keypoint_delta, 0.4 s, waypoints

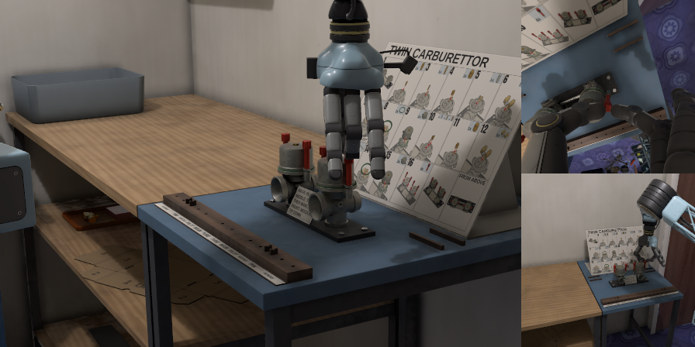R 130 299 1313, 0 100 1, -1 1 -100, 7, tips 0 -16 158, 30 110 168, 0 14 160, -30 110 169. Base. Camera 1232, -1 24 97, 100 3 0

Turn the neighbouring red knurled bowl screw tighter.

R498501501511500489489500509t500512493i500495503m500480488r500502498 B500500500
